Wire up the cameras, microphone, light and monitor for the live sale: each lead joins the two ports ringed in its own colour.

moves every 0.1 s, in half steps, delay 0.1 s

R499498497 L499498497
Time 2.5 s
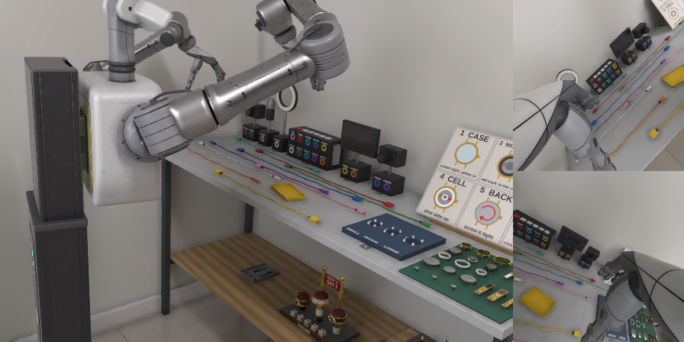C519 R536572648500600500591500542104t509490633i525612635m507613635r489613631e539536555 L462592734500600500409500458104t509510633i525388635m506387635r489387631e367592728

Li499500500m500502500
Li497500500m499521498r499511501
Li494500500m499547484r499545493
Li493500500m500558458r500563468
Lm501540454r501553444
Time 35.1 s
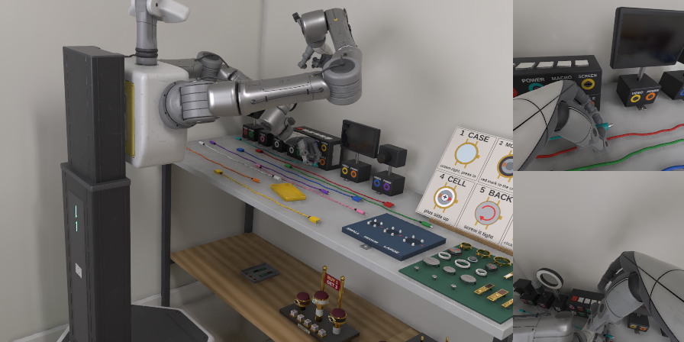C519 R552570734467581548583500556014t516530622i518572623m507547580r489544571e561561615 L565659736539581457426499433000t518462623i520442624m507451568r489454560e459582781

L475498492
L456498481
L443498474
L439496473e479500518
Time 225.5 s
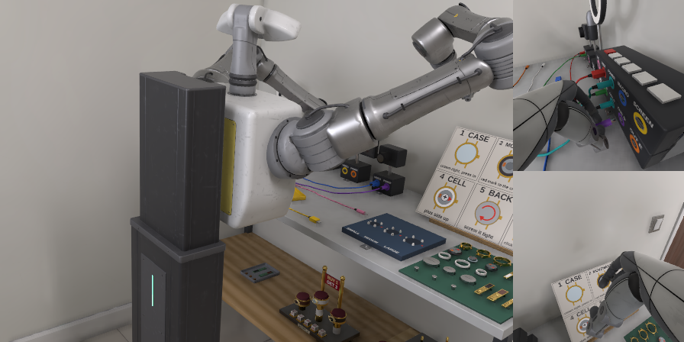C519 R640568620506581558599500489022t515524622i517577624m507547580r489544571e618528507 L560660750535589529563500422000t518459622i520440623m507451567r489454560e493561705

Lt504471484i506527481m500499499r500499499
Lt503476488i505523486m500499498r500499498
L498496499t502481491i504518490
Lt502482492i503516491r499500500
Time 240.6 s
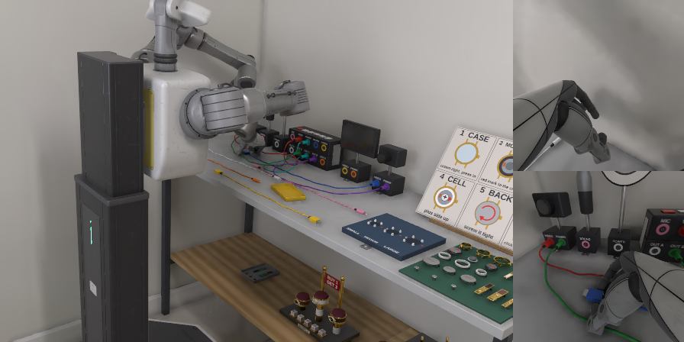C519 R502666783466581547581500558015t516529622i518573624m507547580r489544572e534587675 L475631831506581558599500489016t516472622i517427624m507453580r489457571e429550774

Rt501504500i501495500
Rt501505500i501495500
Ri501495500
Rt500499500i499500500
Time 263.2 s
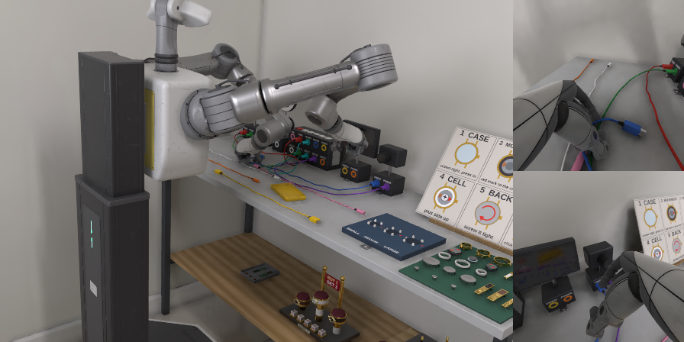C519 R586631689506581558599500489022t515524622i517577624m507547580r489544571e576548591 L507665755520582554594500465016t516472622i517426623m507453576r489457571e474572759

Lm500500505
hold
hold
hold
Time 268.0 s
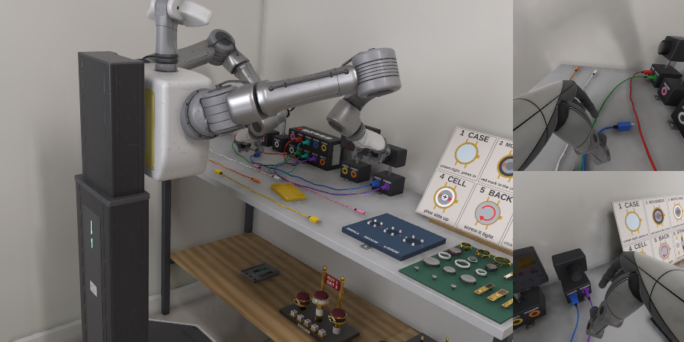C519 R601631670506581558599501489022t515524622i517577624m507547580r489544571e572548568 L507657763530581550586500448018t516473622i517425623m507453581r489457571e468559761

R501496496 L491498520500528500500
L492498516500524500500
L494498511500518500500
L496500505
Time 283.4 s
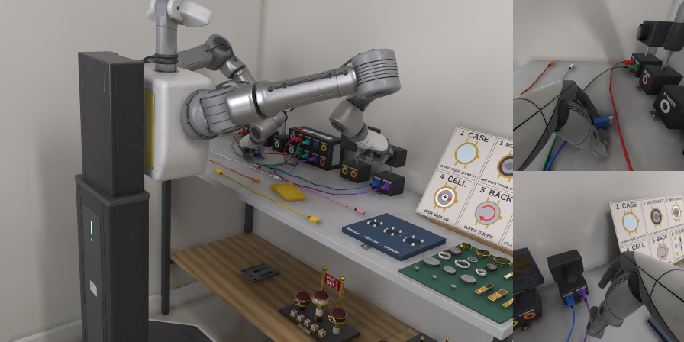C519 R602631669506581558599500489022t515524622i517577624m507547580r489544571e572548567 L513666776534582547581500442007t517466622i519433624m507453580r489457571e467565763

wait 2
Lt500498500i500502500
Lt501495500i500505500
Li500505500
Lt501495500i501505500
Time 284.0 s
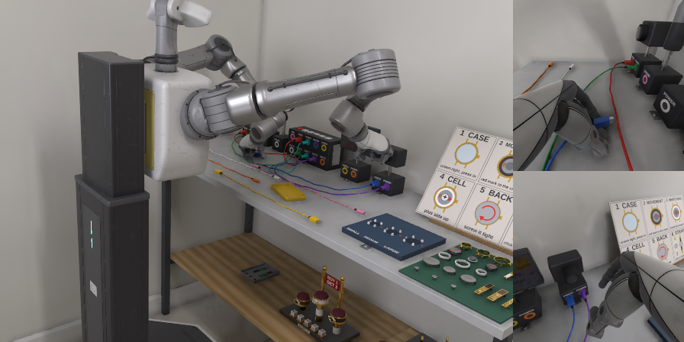C519 R602631669506581558599500489022t515524622i517577624m507547580r489544571e572548567 L513666776534582547581500442002t517463622i519436624m507453580r489457571e467565763

Lt500498500i500501500
Lt501496499i501505498m500500499r500500499
Lt501491497i501509496m500500497r500500497
Lt501492497m500500496
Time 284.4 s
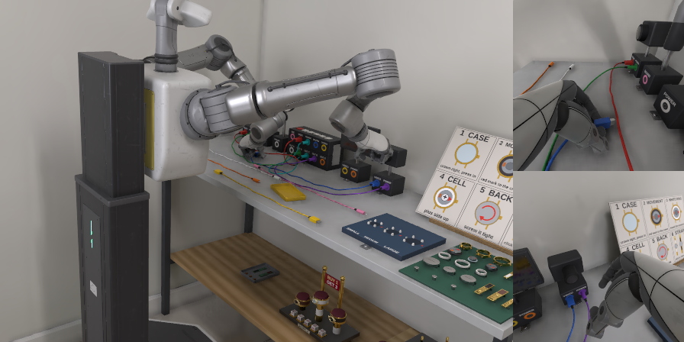C519 R602631669506581558599500489022t515524622i517577624m507547580r489544571e572548567 L513666776534582547581500442000t518461622i519438624m507453579r489457570e467565763

Lt501495498i501505497r500500497
L496492501i501505498m500500497r500500497
L496486501m500500497r500500497
L498480499m500500497r500500497
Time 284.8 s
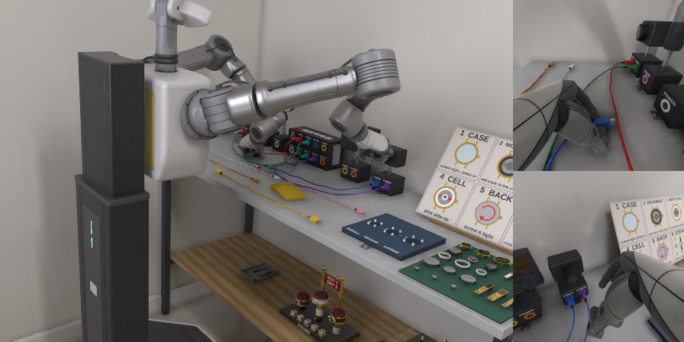C519 R602631669506581558599500489022t515524622i517577624m507547580r489544571e572548567 L513666776534582547581500442000t518461622i519438624m507453575r489457566e467564763

L498476499m500500497r500499497
L498472499
L498472499m500499497r500499498
L500480500
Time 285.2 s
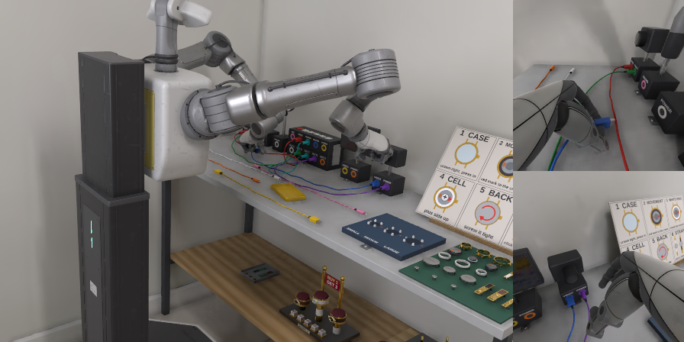C519 R602631669506581558599500489022t515524622i517577624m507547580r489544571e572548567 L513661776534582547581500442000t518461622i519438624m507453571r489456563e465561763

hold
hold
hold
L496512501502500501500
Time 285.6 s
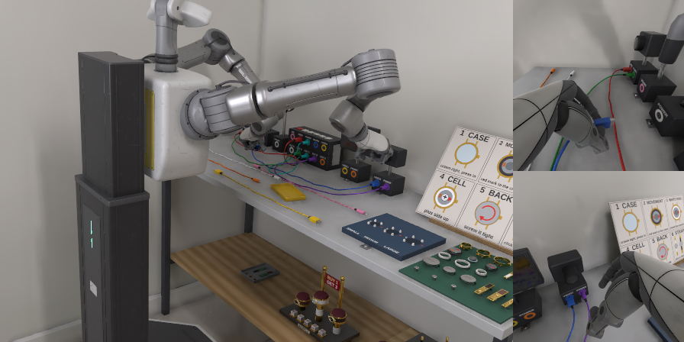C519 R602631669506581558599500489022t515524622i517577624m507547580r489544571e572548567 L513659776534582547581500442000t518461622i519438624m507452570r489455562e465560763

L496526501
L497530501
L498526499
L496516499
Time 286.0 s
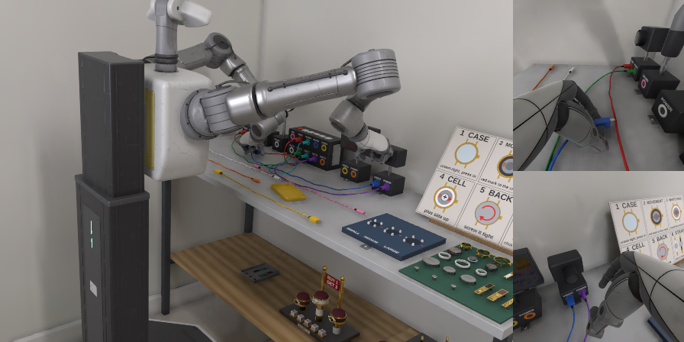C519 R602631669506581558599500489022t515524622i517577624m507547580r489544571e572548567 L513665776533582547581501442000t518461622i519438624m507452570r489455562e467564763

L496506499
hold
hold
Lt500496499i500504498r500499500
Lt500499500i500501500
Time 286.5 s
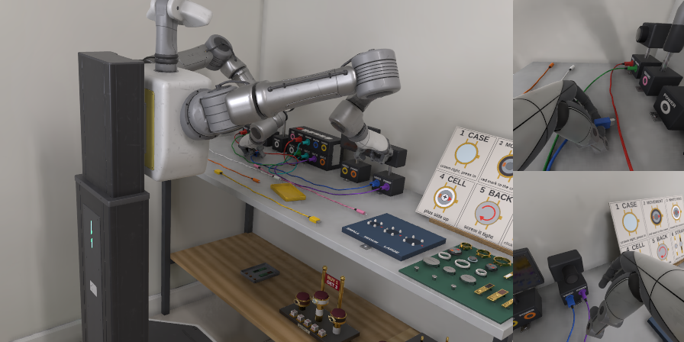C519 R602631669506581558599500489022t515524622i517577624m507547580r489544571e572548567 L513666776533582547581501442000t518461622i519438624m507452570r489455562e467565763

Lt500501500i500499500r500501500
Lr500501500
Lt500501500
Lt500501500i500499500
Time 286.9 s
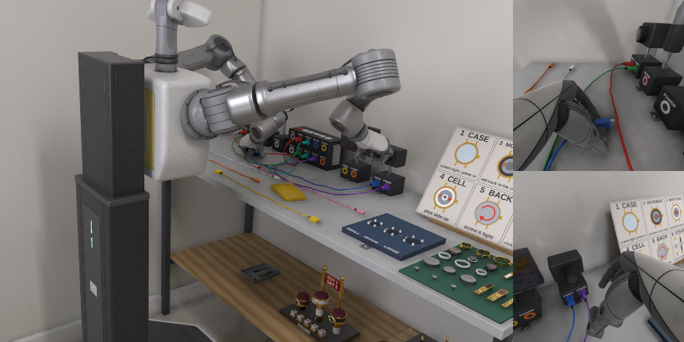C519 R602631669506581558599500489022t515524622i517577624m507547580r489544571e572548567 L513666776533582547581500442002t518462622i519437624m507452570r489456562e467565763

Lt500503500i500497500
Lt499507500i499493500m500501503r500500503
Lt499509500i499491500m500501506r500501506
Lt498511500i498490500m500500507r500501506
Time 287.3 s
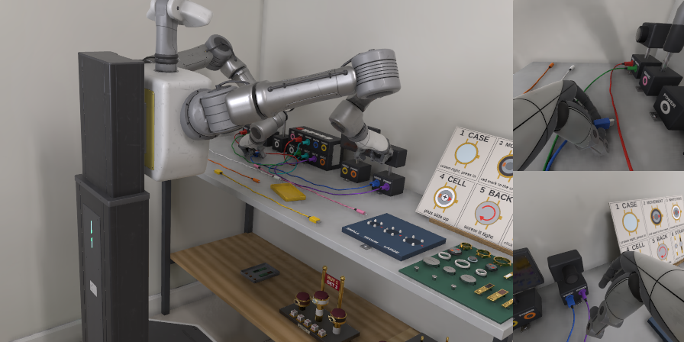C519 R602631669506581558599500489022t515524622i517577624m507547580r489544571e572548567 L513666776533582547581500442009t517467622i518431624m507453571r489456564e467565763

Lt499510500i499490499m500500506r500501505
Lm500500504r500500503
Lm500500503r500500502
hold
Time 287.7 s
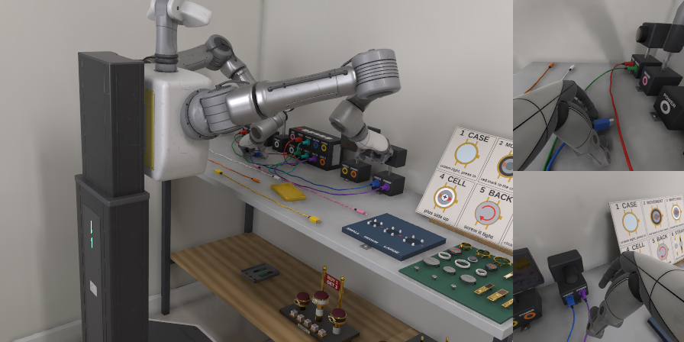C519 R602631669506581558599500489022t515524622i517577624m507547580r489544571e572548567 L513666776533582547581500442025t515478622i517420623m507453579r489457570e467565763

Lr500500501
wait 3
L498496499
L498484499
L497470497
L486464485e498470495
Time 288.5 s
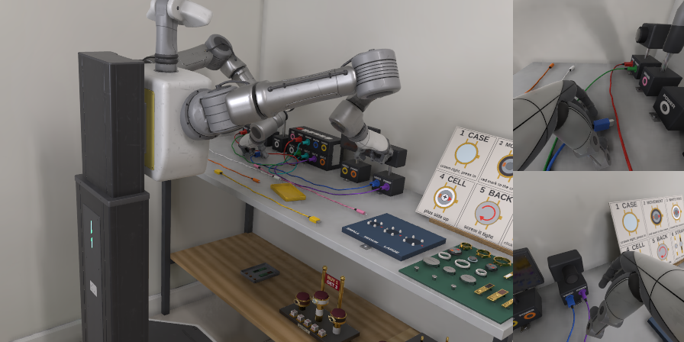C519 R602631669506581558599500489022t515524622i517577624m507547580r489544571e572548567 L513664776534581547581500442026t515478622i517420623m507453580r489457571e466563763

L474466470e498472495
L470472463
L472482463
L484490478
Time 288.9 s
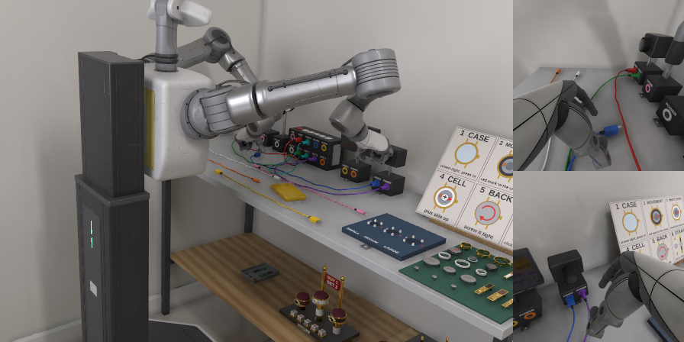C519 R602631669506581558599500489022t515524622i517577624m507547580r489544571e572548567 L508657769534581547581500441026t515478622i517420623m507453580r489457571e465557762

hold
hold
hold
L498500506499500496500t500498500i500501500
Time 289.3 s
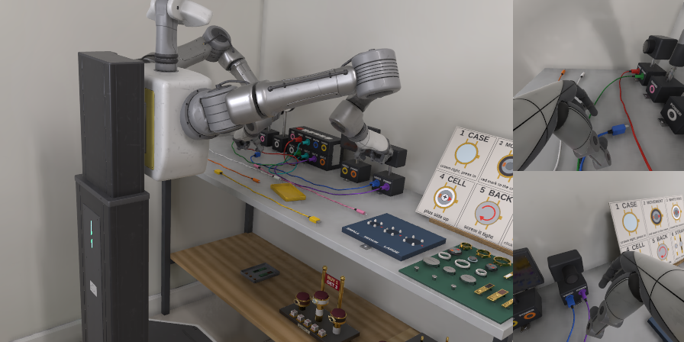C519 R602631669506581558599500489022t515524622i517577624m507547580r489544571e572548567 L507657768534581547581500442026t515478622i517420623m507453580r489457571e465557762

L500502513496502492500t501495500i500505500
L501502515494502492500t502492500i501508500
L501502515494502494500t502490500i501510500
L501502515494502492500t500498500i500501500
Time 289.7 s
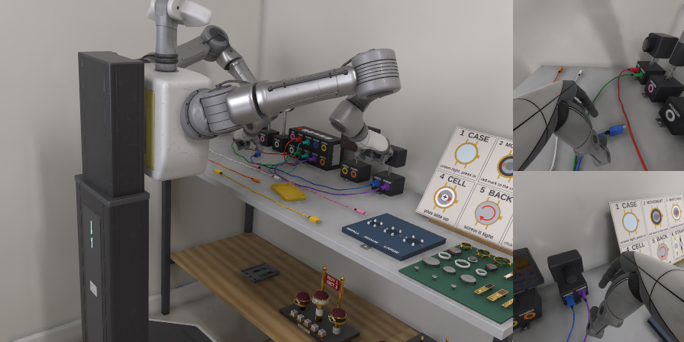C519 R602631669506581558599500489022t515524622i517577624m507547580r489544571e572548567 L508657770538581545581495441017t516472622i518426623m507453580r489457571e462557764

L501502515494502492500t500495499i500505499m500500498r500500498
L499500515494502492500t500498500i500502500m499500500r500499500
L502500513494502492500t501496500i501504500r500500501
L502502513494502492500t500497500i500502500m500500501r500500501
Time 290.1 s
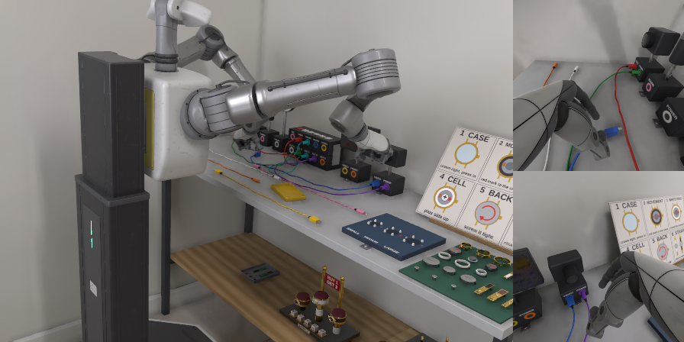C519 R602631669506581558599500489022t515524622i517577624m507547580r489544571e572548567 L509658773543581541579488440009t517467622i518431623m507453579r489456571e457557767

L501502515494502494500t501493498i501507498m500500498r500500497
L501502515496502494500t500500501i499500500m500500501r499500500
L501502515496500492500t500502501i500500501r500500501
L500508513496500492500
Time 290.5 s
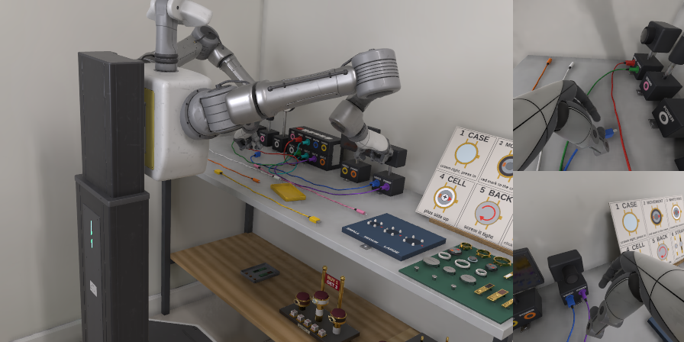C519 R602631669506581558599500489022t515524622i517577624m507547580r489544571e572548567 L510659776547580537578482440004t517464622i518433623m507453579r489456570e453557769

L501512511496502494500
L500516506
L497518501
hold
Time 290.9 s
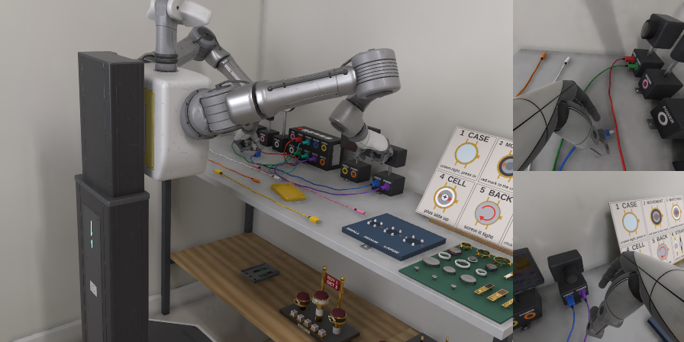C519 R602631669506581558599500489022t515524622i517577624m507547580r489544571e572548567 L511662778550579535577478440007t517466623i518433624m507453580r489456571e452559770

L497506497
L501506496
L504506495
L506506494
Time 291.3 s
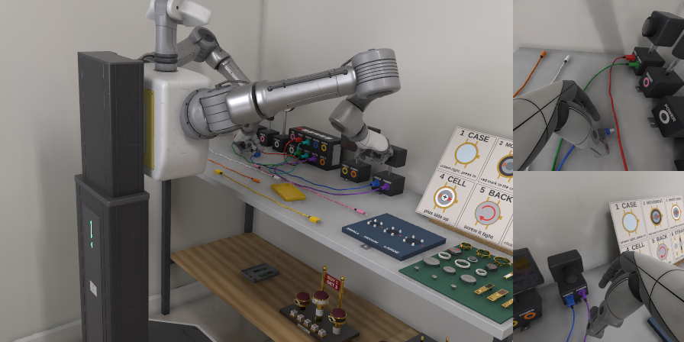C519 R602631669506581558599500489022t515524622i517577624m507547580r489544571e572548567 L511662777550579535577478440005t517464621i518433624m507453580r489456571e453560770

L506506494
L504506493
Lt499505503
L501510498
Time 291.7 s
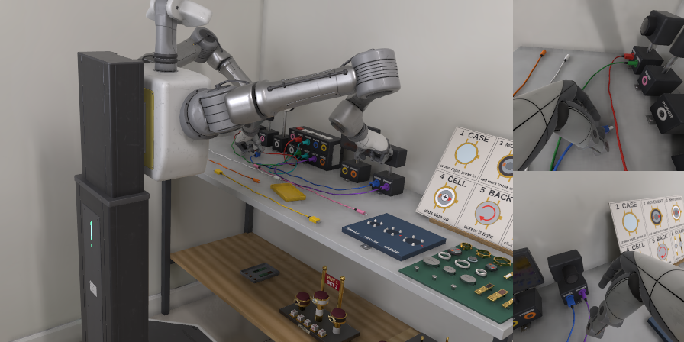C519 R602631669506581558599500489022t515524622i517577624m507547580r489544571e572548567 L512662776550579535577478440004t518463621i518433624m507453580r489456571e454560769

L501514498t499505504
L498518499t499503503
L497510501t500500501
Lt501498499
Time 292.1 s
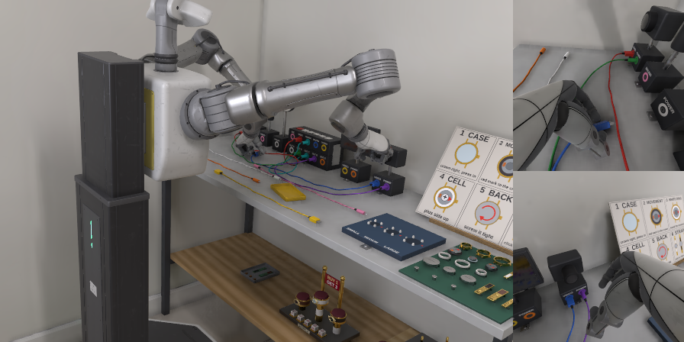C519 R602631669506581558599500489022t515524622i517577624m507547580r489544571e572548567 L513665776550580535577478440009t516469624i518433624m507453580r489456571e455562769

L496498499t501497498
L501498498502500501500
L503500497503500503500
L504502495504500506500
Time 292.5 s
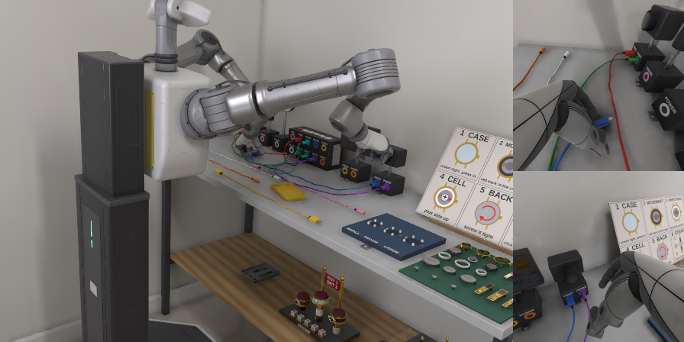C519 R602631669506581558599500489022t515524622i517577624m507547580r489544571e572548567 L513665776549579536577479440007t517466622i518433624m507453580r489456571e456562769

L501502496508500509500
L501500496509500511500
L501500498509500511500
L499502497509500511500
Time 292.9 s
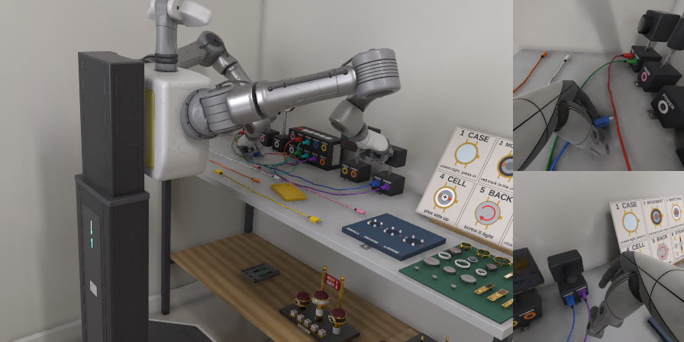C519 R602631669506581558599500489022t515524622i517577624m507547580r489544571e572548567 L513665776544581540578488439007t517466622i518433624m507453580r489456571e461563766

L499502497507500511500
L500502500508500509500
L500502500508500509500
L498502499506500506500
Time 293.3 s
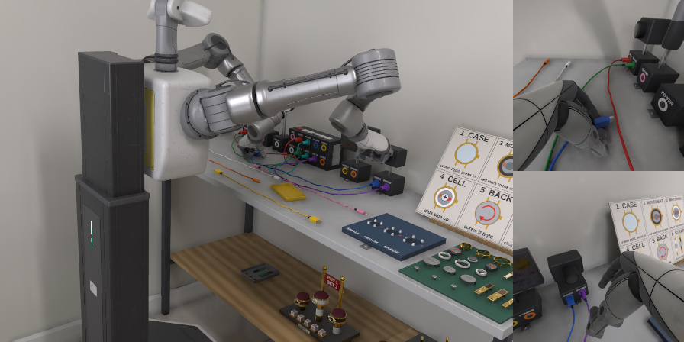C519 R602631669506581558599500489022t515524622i517577624m507547580r489544571e572548567 L513666776538581544578497438006t517466622i519433624m507453580r489456571e466565764

hold
hold
hold
Lt500497500i500503500
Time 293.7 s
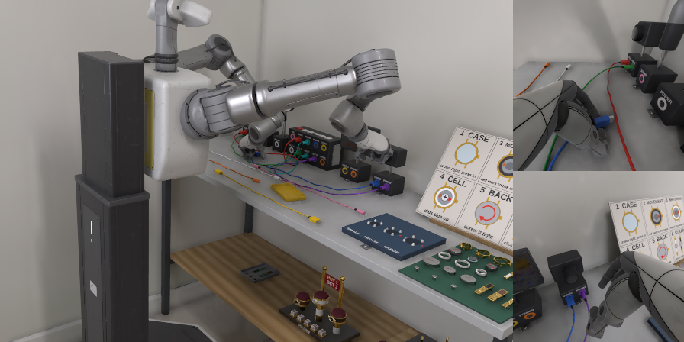C519 R602631669506581558599500489022t515524622i517577624m507547580r489544571e572548567 L513666776536581546579500438006t517466622i519433624m507453580r489456571e467565763

Lt501496500i500505500
hold
Lt501496500i501505500
Lt501496500i500501500
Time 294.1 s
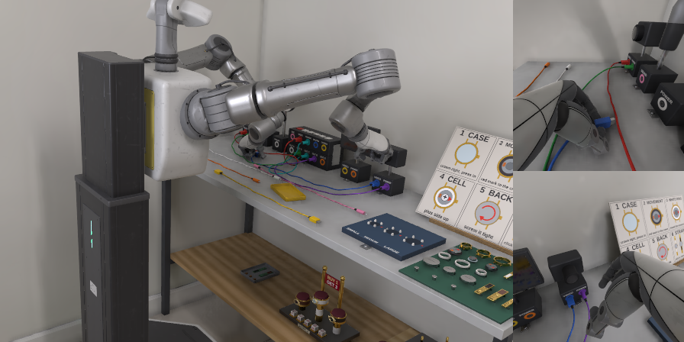C519 R602631669506581558599500489022t515524622i517577624m507547580r489544571e572548567 L513666776536581546579500438000t518462622i519437624m507453580r489456571e467565763

Lt500497500i500503499
Lt501493498i501507497m500500497r500500497
Lt501490496i502512495
L497496501t501489496m500500496r500500497
